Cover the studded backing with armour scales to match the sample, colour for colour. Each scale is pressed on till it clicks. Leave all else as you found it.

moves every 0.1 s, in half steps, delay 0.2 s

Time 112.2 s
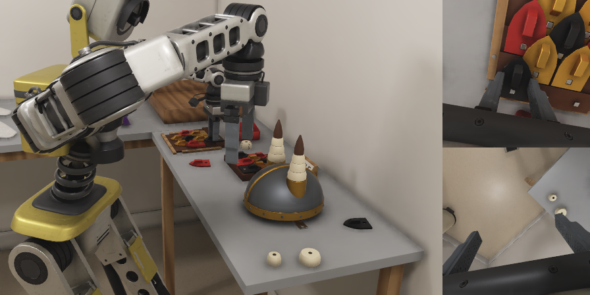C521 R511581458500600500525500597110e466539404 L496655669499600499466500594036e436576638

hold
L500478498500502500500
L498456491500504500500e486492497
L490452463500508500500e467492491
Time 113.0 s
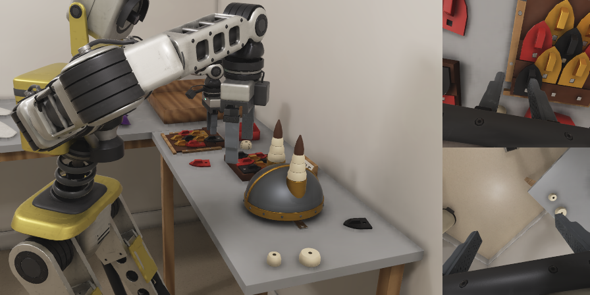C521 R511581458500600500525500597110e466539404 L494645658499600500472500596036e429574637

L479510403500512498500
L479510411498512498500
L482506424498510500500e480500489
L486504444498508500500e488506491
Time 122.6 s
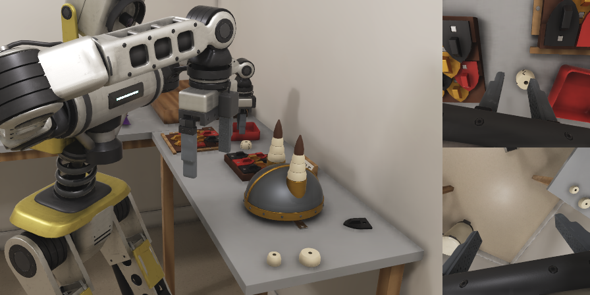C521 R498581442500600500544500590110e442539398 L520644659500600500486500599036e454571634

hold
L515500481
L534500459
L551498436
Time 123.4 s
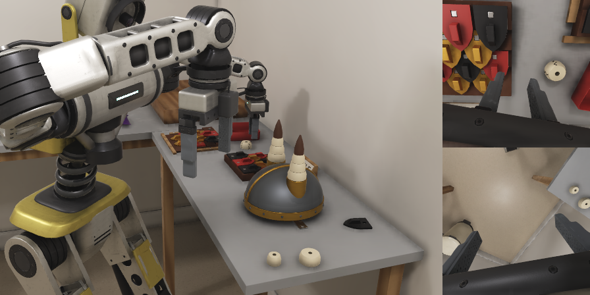C521 R498581443500600500544500590110e442539398 L531643644500600500486500599036e461570635

L567496415e569504493
L569494415e572502490
L569492415
L566490417
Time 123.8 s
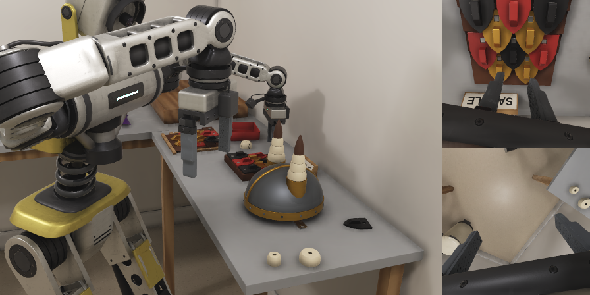C521 R498581443500600500544500590110e442539398 L546643626499600500486500599036e474571634

L566488417
L567484415
L567482415
L564480416
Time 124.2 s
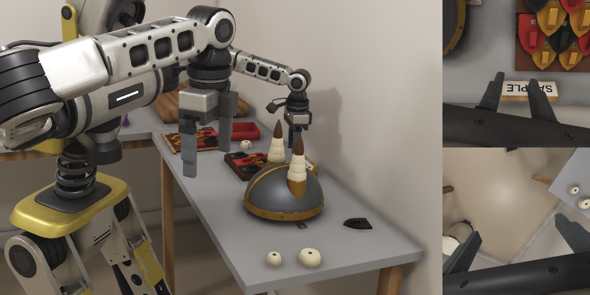C521 R498581443500600500544500590110e442539398 L560640607500600500486500599036e491571630

L562478416
L559480413
L555486410e570492444
L550496407e565492441
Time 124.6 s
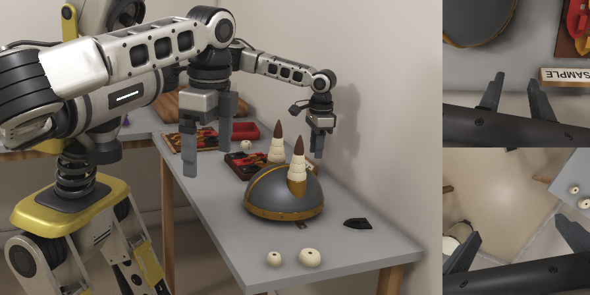C521 R498581443500600500544500590110e442539398 L574636589499600500486500599036e508571621

L545504402e562496436
L537516400e557502431
L533522401
L526530401
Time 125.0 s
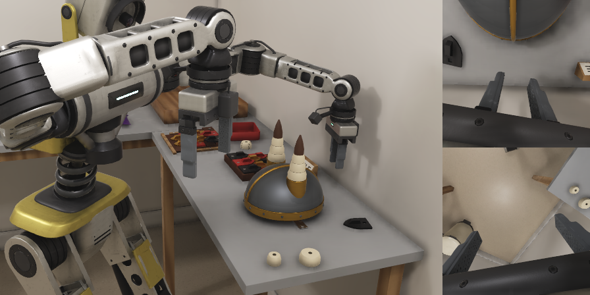C521 R498581443500600500544500590110e442539398 L584636568499600500486500599036e522570607

L520536402
L514536411
L511532425
L509524443
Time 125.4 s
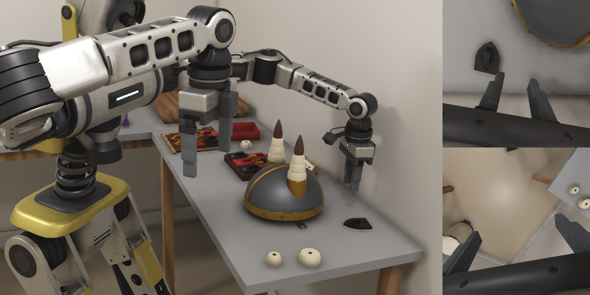C521 R498581443500600500544500590110e442539398 L589642547499600500486500599036e532572591

L505518460
L502510480
hold
hold
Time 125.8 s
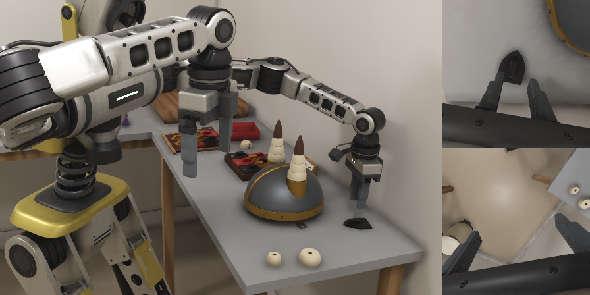C521 R498581443500600500544500590110e442539398 L591647536499600500486500599036e536576580

hold
hold
L504522501500504498500
L506544501500508498500
L504554501
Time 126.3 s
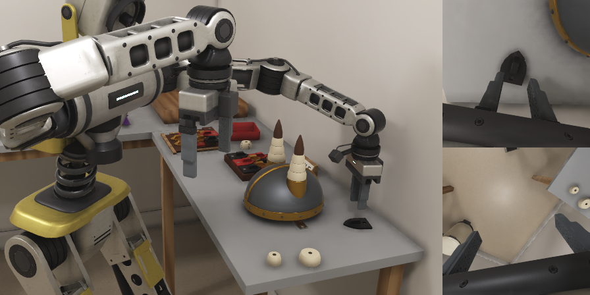C521 R498581443500600500544500590110e442539398 L591648536500600500487500599036e536576580

L502546500e501516486
L500534500
L500520500
L500510500
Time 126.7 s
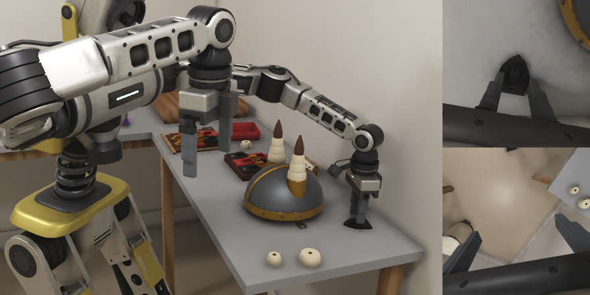C521 R498581443500600500544500590110e442539398 L592658536500600500490500599036e536580577

hold
hold
L500500500500500500464
hold
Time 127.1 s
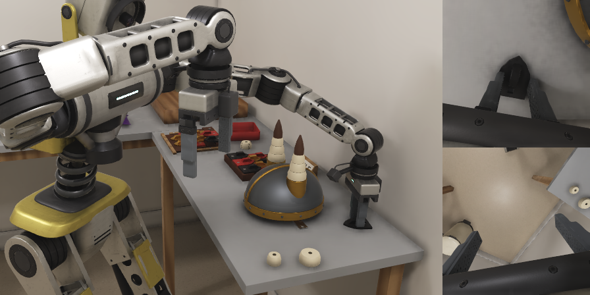C521 R498581443500600500544500590110e442539398 L592660536501600500490500599036e536581576

hold
hold
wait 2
L500476500
L499448504
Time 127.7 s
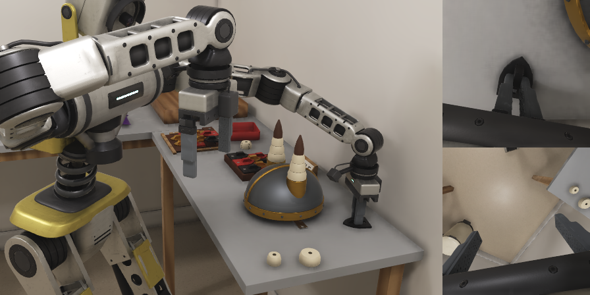C521 R498581443500600500544500590110e442539398 L592660536501600500490500599011e536581576

L493424521500498500500
L488418544
L484428570500496502500
L478446587500496502500e470470577
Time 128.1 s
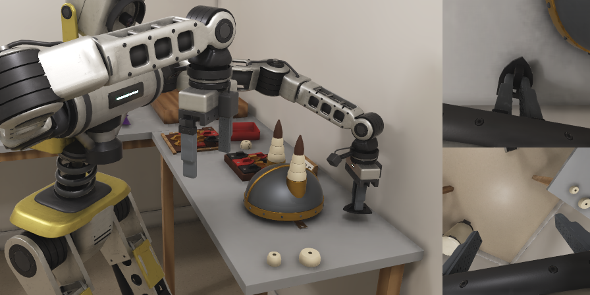C521 R498581443500600500544500590110e442539398 L591648539501600500489500599011e536577580

L474460597500496500500e461476581
L473468601500496500500e456486578
L471474602e451492573
L467480601500496502500e443496569
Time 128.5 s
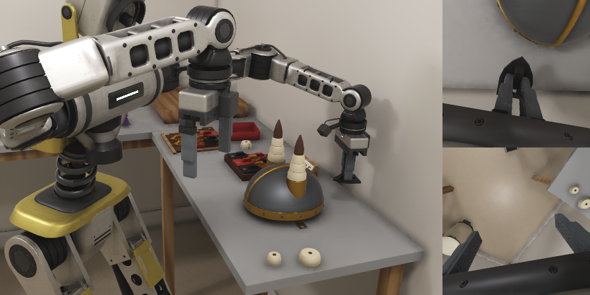C521 R498581443500600500544500590110e442539398 L586637558501600500486500599011e529570597

L461484600e440498564
L455490598502496500500
L452496596502496500500
L448502595500496502500
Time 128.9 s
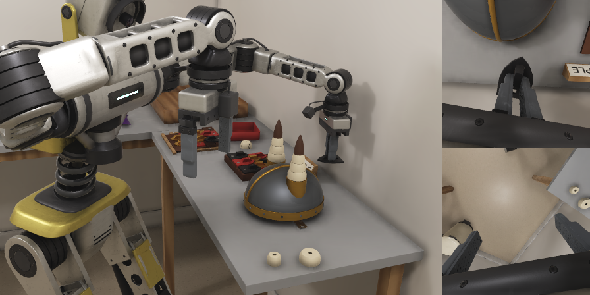C521 R498581443500600500544500590110e442539398 L579633580500600500484501599011e517569613

L442508593500496502500
L439512589
L437516586500496500500
L435518586e424508530
